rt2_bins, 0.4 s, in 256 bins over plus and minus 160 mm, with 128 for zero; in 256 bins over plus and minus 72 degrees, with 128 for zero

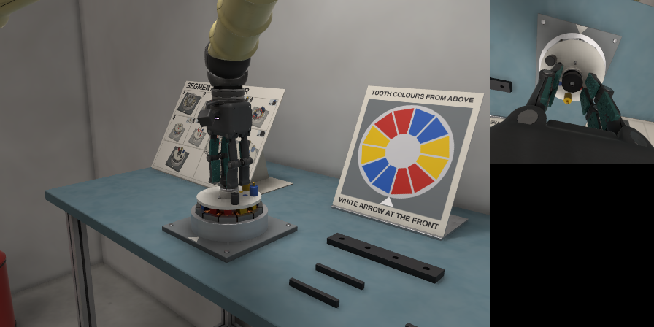R 651 -226 121, 0 0 -100, 6 100 0, 43. Base. Camera 92 -854 368, 67 70 -26, 72 -69 0

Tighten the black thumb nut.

0 128 128 128 128 128 147 158 128 128 128
